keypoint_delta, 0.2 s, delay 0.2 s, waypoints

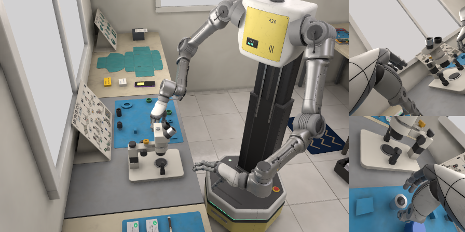R -74 1068 1353, 0 100 0, -52 0 -85, 52, tips 13 17 134, 26 85 135, 7 85 135, -11 43 71. L 139 963 892, -69 67 27, 62 74 -25, 104, tips 9 10 133, 25 -112 135, 6 -113 135, -11 -113 131. Base. Camera 1891, 0 59 81, 100 -1 0

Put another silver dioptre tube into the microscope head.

R503518500495500493504500509t501505500i500495500m500495500r500500500 L500500500t500500500m500500500 B500500500
